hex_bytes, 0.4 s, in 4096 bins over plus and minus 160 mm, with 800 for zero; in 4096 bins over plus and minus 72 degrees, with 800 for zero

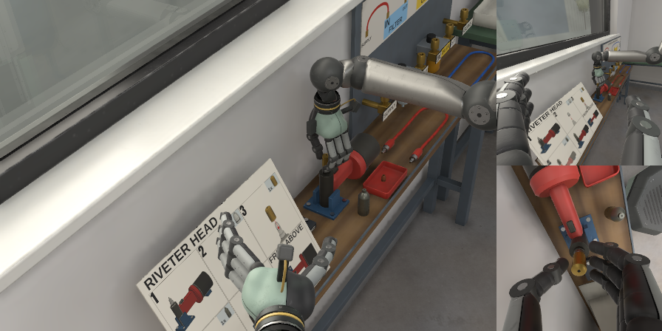R 116 973 1227, -1 100 0, 61 1 -79, 28, tips 0 -24 145, 23 21 146, 0 22 147, -23 21 147. L -9 643 634, 1 7 100, 98 21 -2, 126, tips 0 76 145, 23 -74 147, 0 -74 147, -23 -74 147. Base. Camera 1127, -5 62 78, 100 8 0

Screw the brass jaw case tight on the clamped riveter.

7F67F98058027FE2B2D9980083C8018007CA8018007C57FA8007BC7FF800800800800800800000800800800800800800800800800800800800800800800
